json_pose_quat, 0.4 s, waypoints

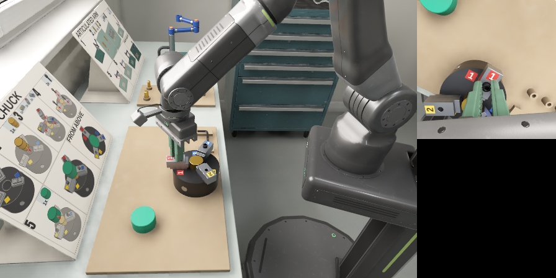R 501 190 109, 0 0 -100, 83 -55 0, 12. Base. Camera 275 678 602, 22 -74 -64, -95 -31 4
{"arm": {"position": [0.501, 0.190, 0.109], "rotation": [0.001, 0.881, 0.473, 0.002], "gripper": 0.012}, "base": [0.000, 0.000, 0.000]}

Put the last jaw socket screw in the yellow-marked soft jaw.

{"arm": {"position": [0.502, 0.190, 0.114], "rotation": [0.001, 0.880, 0.475, 0.007], "gripper": 0.027}}
